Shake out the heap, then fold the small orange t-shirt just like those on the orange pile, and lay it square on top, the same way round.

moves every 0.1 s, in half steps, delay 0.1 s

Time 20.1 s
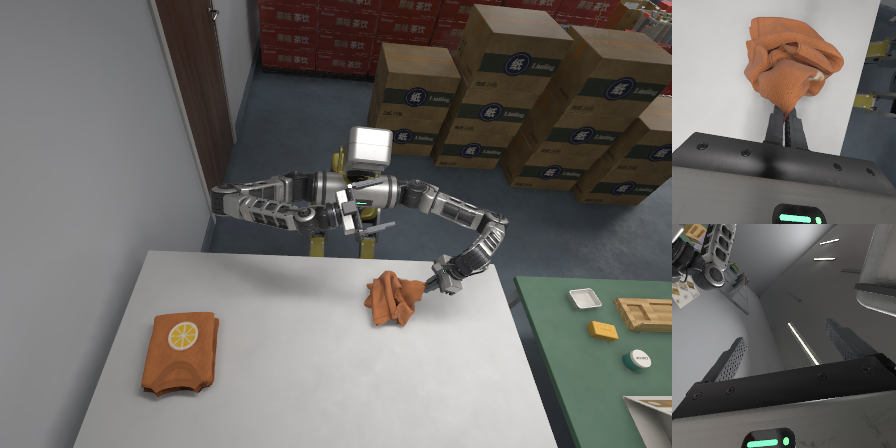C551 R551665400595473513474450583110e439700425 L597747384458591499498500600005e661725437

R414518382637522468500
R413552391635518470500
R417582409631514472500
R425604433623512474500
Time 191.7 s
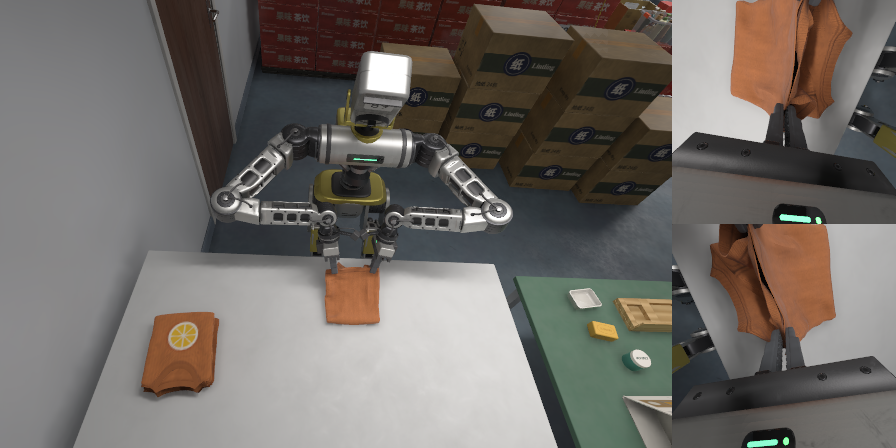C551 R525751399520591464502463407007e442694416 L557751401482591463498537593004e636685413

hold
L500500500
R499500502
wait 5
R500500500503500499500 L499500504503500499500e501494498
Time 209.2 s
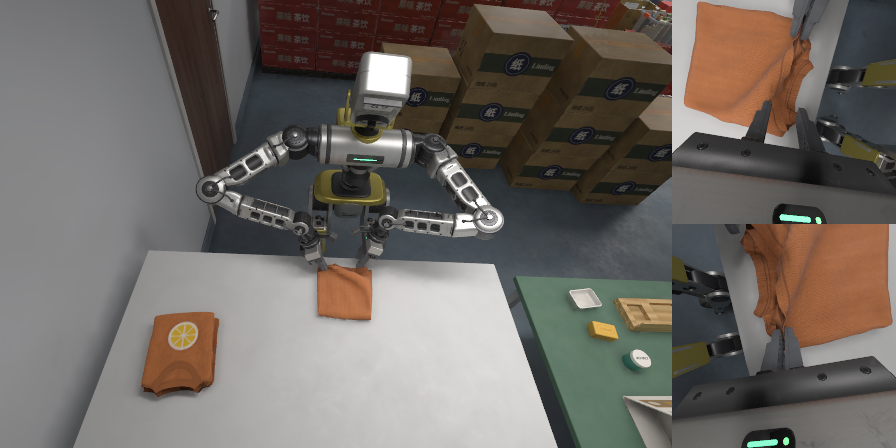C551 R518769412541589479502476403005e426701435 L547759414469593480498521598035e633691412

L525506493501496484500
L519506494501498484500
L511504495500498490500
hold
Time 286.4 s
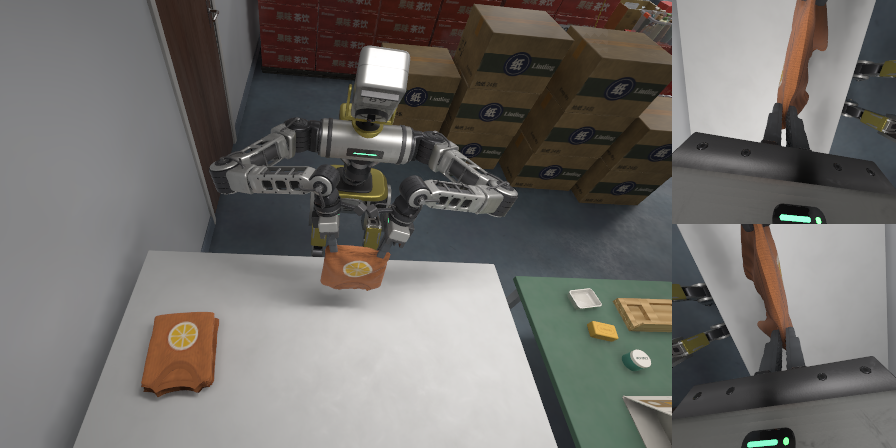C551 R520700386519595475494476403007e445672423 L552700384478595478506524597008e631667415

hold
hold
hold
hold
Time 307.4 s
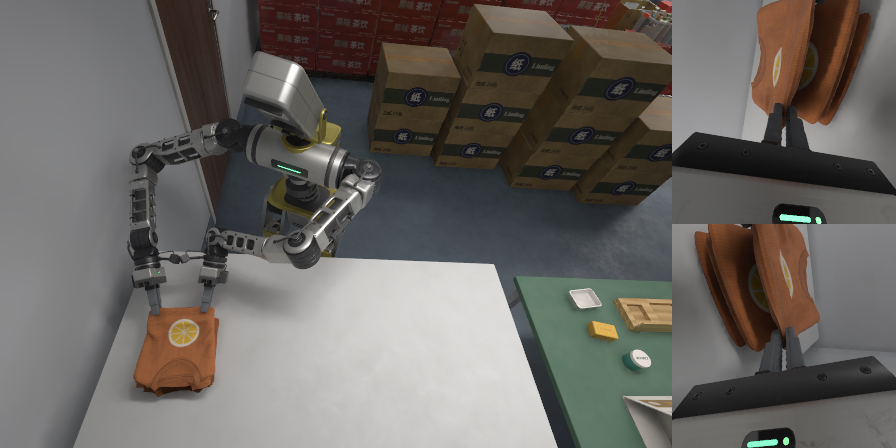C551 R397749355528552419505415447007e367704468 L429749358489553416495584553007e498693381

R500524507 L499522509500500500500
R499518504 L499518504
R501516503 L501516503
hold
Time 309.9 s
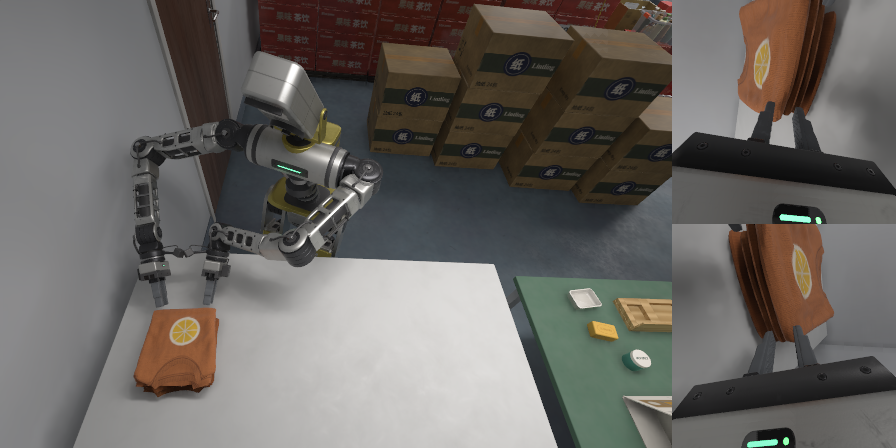C551 R396754364527553420505416446026e366702475 L428754367489554416495584555027e494697384

R500494507507500500500 L502494508506500502500
R502486501510498500504 L502486501510502502503
R500476500512498501500 L498476499510502502500
R500468500512498501503 L498468499510502502504e511472484
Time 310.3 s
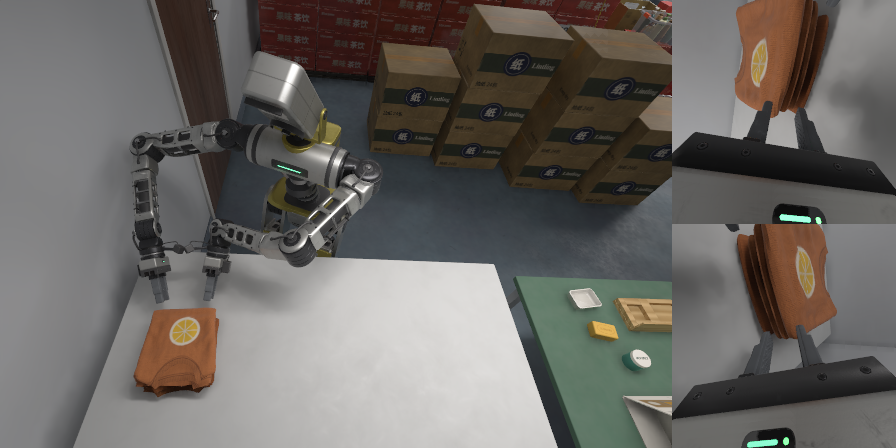C551 R396753366528557423505419442033e365701476 L428753370488558419494581559033e495696383

R500462500511498498500 L500462500512502501500
R500458500511498498504 L501458498513502502503
R501456498512498501500 L501458498512502504500
R499456497513498499505 L499456497510502502505
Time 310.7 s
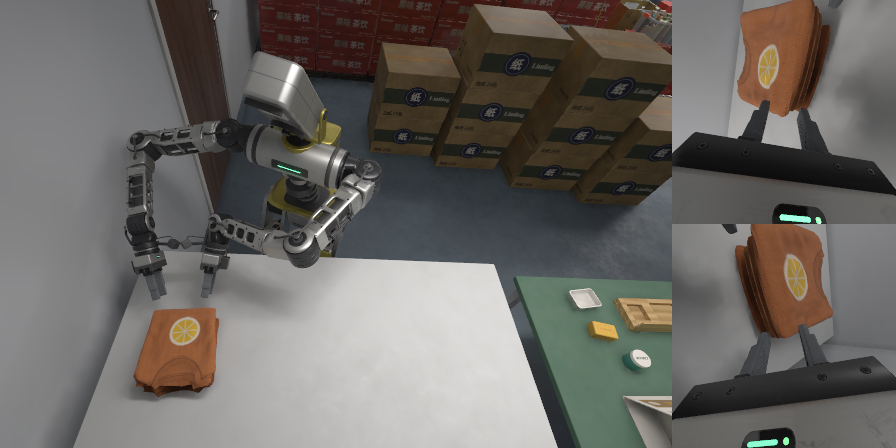C551 R396745367529564428506424435040e365698475 L428745370486564425494575566040e498691380

R501456491514498497500 L500456493512502504500
R500454486516498499505 L501452484515502503506
R503448475516498499500 L503450475517502504500
R503446468516498499505e504484442 L503446468517502504504
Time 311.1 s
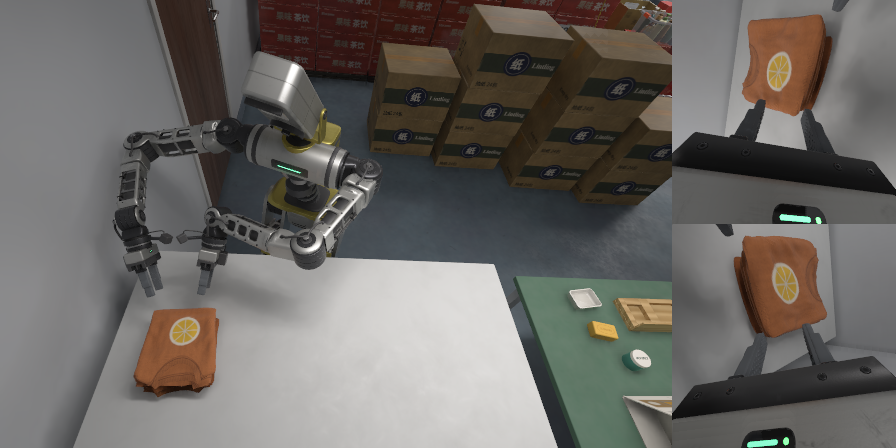C551 R396735365530571436507431428050e364696471 L428735368483571432493568573051e503686376

R505448465517498500500 L503448463517502504500
R503450463517498500505 L505450462514502505505
R504458466516498499500 L504460466514502505500
R502468472516498499500 L501468474515502503500
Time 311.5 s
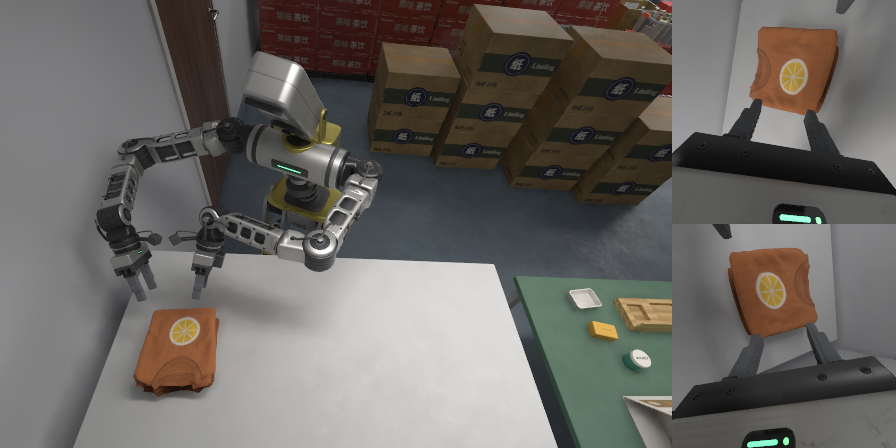C551 R397724358532578446507441420060e366692457 L429724361479578441492559580060e510681372

R500484486 L500482486
L501494496503500502500
hold
R500500500
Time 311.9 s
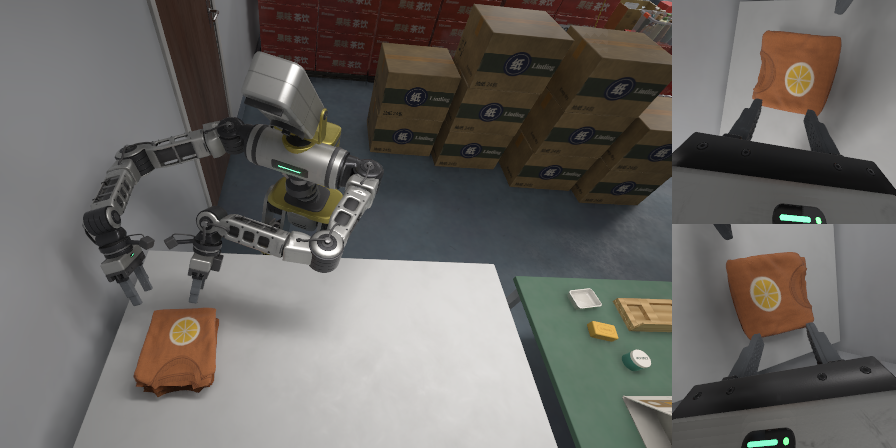C551 R397719354533581452508447416060e368690450 L429719357477582447492553585060e512680371

hold
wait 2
L500502500
hold
hold
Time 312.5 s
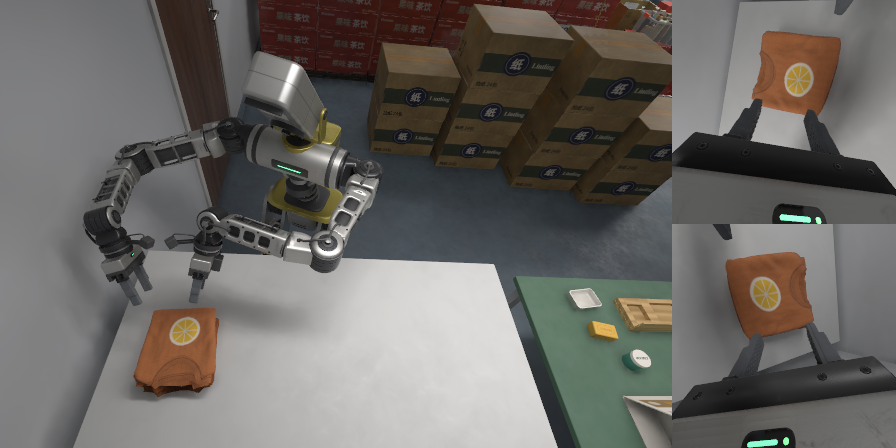C551 R397719354532581452508447416060e368690450 L429719357477582447491553585060e512680371

hold
R508496510502502501506 L513496509501502498507
R518492523502506501512 L529492518501506498513e524490490
R524486532502508501500 L540486523501506498500e536486486
R529486535503508499506 L547486528501506498506
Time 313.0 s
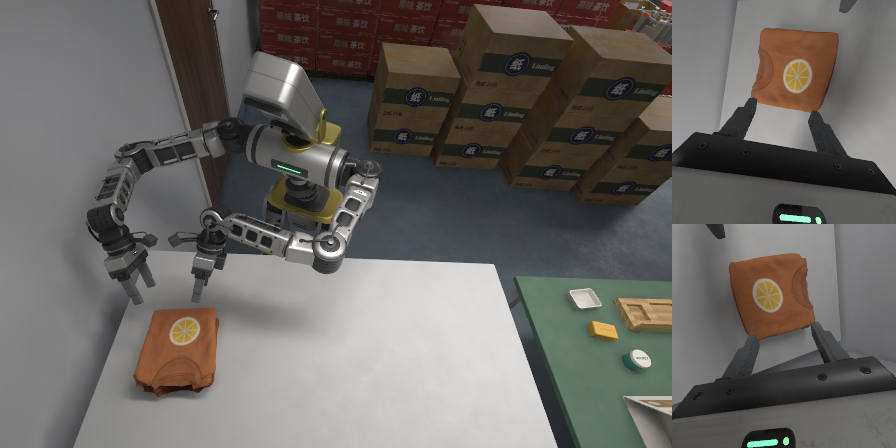C551 R399718356531582451506447415072e367690452 L432719359476582448493552585073e515679370

R531484539504508501500 L550484530503506499500
R535482541503506502507 L554482530504506498507
R537482545502506501500 L559482534502506497500
R538482546503508499506 L558482536501506498506
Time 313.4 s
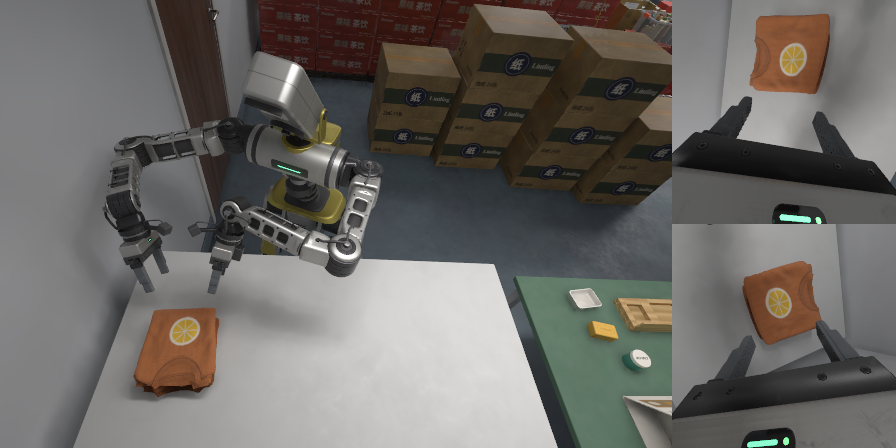C551 R405715364527583451502449414085e366688456 L443715365475583450498551586086e524677367

R538482546503508499500 L558482536503506499500
R537482545504506501506 L559482534504506498506
R535484544504506501500 L558482533504506498500
R534484543502508501506 L553482532502508497506
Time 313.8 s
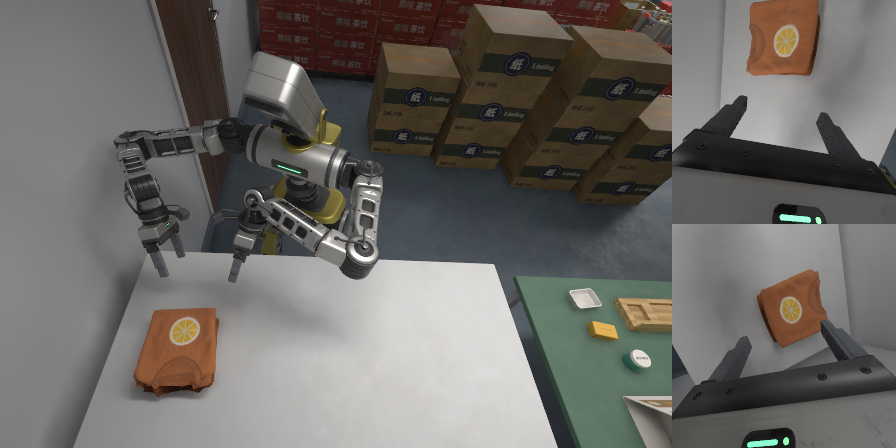C551 R414711375524584451497451413097e365686460 L456711373473584453503550587098e534676365

R530484538502508501500 L547486528502508497500e536488498
R526486533504508501507 L542488524502506497507e537476499
R522490525504506501500 L535490520503506499500e532478503
R516494519502506501500 L526492515503506499500
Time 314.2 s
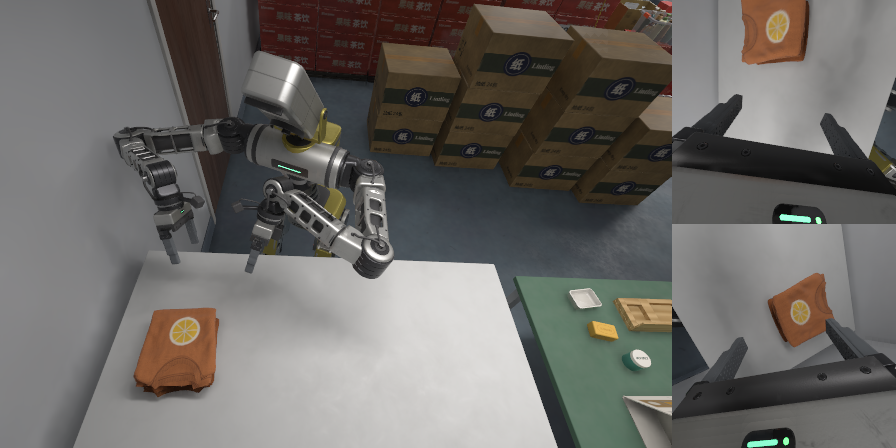C551 R420708383521585452492452413110e364684461 L466708380472585456508548587110e542673365

R509496511 L513496509
hold
hold
hold
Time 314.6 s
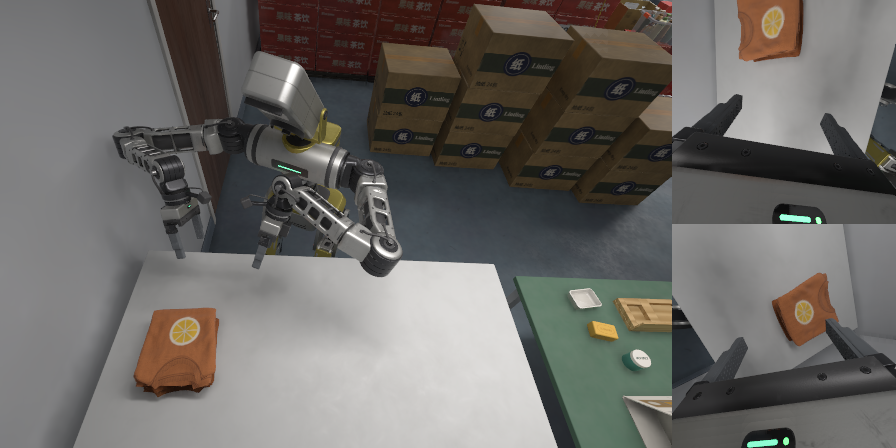C551 R422707386519585451490453413110e364683461 L470707382470585457510547587110e545672365

hold
hold
hold
hold
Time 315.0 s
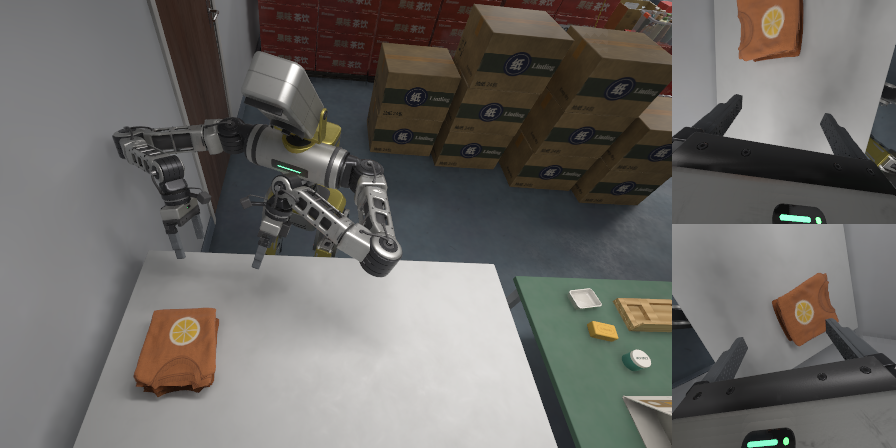C551 R422707386519585452490453412110e364683461 L470707382471586457510547588110e545672365

hold
hold
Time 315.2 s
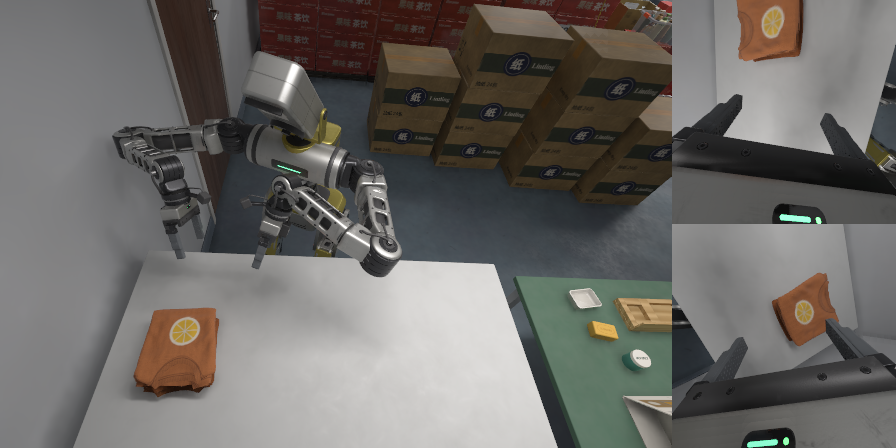C551 R422707386519585452490453412110e364683461 L470707382471586457510547588110e545672365

hold
hold
hold
hold
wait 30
done
